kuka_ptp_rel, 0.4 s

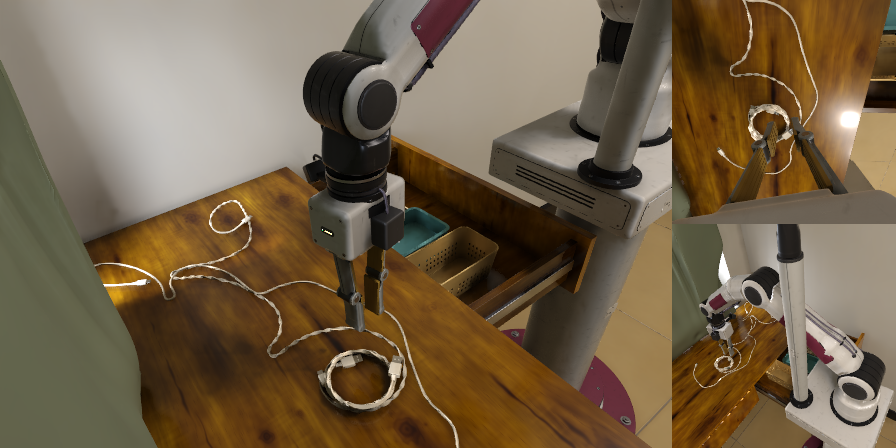R joints -93 50 75 2 54 78, -19 627 222, -3 2 -100, 23 -97 -3, 25. Camera -344 846 647, 70 -41 -59, -55 -83 -8

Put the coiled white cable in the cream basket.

PTP_REL {A1 -1.05, A2 5.41, A3 -0.33, A4 1.90, A5 -3.83, A6 -3.65}
